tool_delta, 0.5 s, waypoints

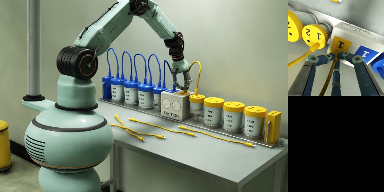R 212 506 1979, 26 96 6, -58 11 80, 7, tips 0 -11 144, 10 6 145, -10 7 145. Base. Camera 676, 0 27 96, 100 0 0

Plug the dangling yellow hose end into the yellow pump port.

R504501518500501500537t500534473i461477457m540476456 B500500500
